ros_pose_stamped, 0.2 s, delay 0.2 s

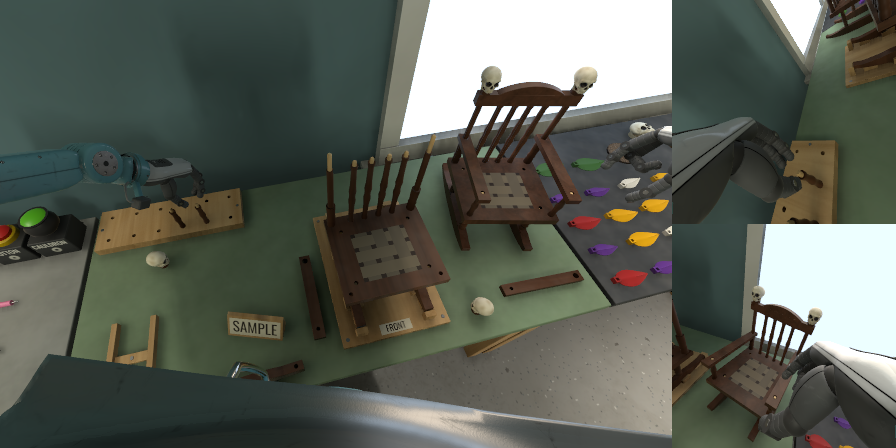R 525 -444 1048, -8 42 -90, 98 18 -1, 39, tips 15 9 124, 15 84 125, 6 44 75. L 514 395 887, 0 0 -100, -91 42 0, 22, tips 15 -28 125, 24 -66 126, 6 -65 125. Base. Camera 106 8 1460, 55 6 -84, 11 -99 0
right_pose: {position: {x: 0.5251, y: -0.4437, z: 1.0480}, orientation: {x: -0.625, y: -0.750, z: -0.137, w: 0.170}}
right_gripper: {position: 0.0394}
right_thumb: {thumb_x: 0.0151, thumb_y: 0.0095, thumb_z: 0.1243}
right_index: {index_x: 0.0153, index_y: 0.0839, index_z: 0.1254}
right_middle: {middle_x: 0.0062, middle_y: 0.0437, middle_z: 0.0747}
left_pose: {position: {x: 0.5139, y: 0.3946, z: 0.8873}, orientation: {x: 0.539, y: -0.842, z: 0.001, w: 0.000}}
left_gripper: {position: 0.0223}
left_thumb: {thumb_x: 0.0146, thumb_y: -0.0282, thumb_z: 0.1246}
left_index: {index_x: 0.0239, index_y: -0.0657, index_z: 0.1255}
left_middle: {middle_x: 0.0064, middle_y: -0.0654, middle_z: 0.1251}
base: {forward: 0.0000, left: 0.0000, turn_left: 0.000}

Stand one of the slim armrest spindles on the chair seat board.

right_pose: {position: {x: 0.5249, y: -0.4436, z: 1.0479}, orientation: {x: -0.625, y: -0.750, z: -0.137, w: 0.170}}
right_gripper: {position: 0.0395}
right_thumb: {thumb_x: 0.0151, thumb_y: 0.0093, thumb_z: 0.1243}
right_index: {index_x: 0.0152, index_y: 0.0831, index_z: 0.1255}
right_middle: {middle_x: 0.0062, middle_y: 0.0438, middle_z: 0.0748}
left_pose: {position: {x: 0.5137, y: 0.3941, z: 0.8792}, orientation: {x: 0.536, y: -0.844, z: -0.003, w: -0.001}}
left_gripper: {position: 0.0226}
left_thumb: {thumb_x: 0.0148, thumb_y: -0.0288, thumb_z: 0.1246}
left_index: {index_x: 0.0238, index_y: -0.0658, index_z: 0.1255}
base: {forward: -0.0001, left: 0.0002, turn_left: 0.000}
